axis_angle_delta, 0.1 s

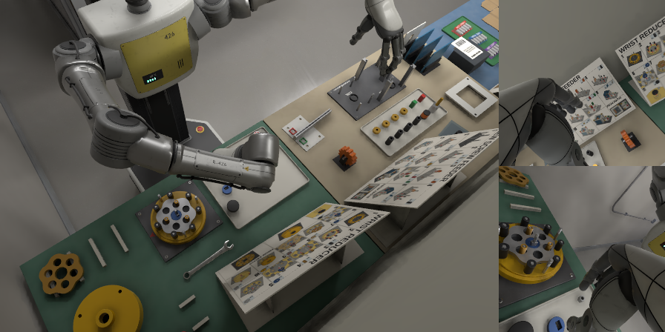R 539 -54 111, 0 -1 -100, -82 -57 1, 26, tips 14 21 134, 17 80 135, 7 47 80, -11 44 71. L 591 382 405, 0 0 -100, -100 0 0, 104, tips 9 10 133, 25 -112 135, 7 -113 135, -11 -113 131. Base. Camera 915 -279 1025, -35 31 -88, 60 80 4

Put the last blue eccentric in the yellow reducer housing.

right position: 0.1 1.4 -1.8; rotation: 0.09 0.01 -1.00 5.3; gripper: 2.6; thumb: 0.0 0.0 0.0; index: -0.1 0.1 0.0; middle: 0.0 0.0 0.0; ring: 0.0 0.0 0.0
left position: 0.0 0.0 0.0; rotation: 0.99 -0.13 0.00 0.1
base: 0.0 0.0 0.0
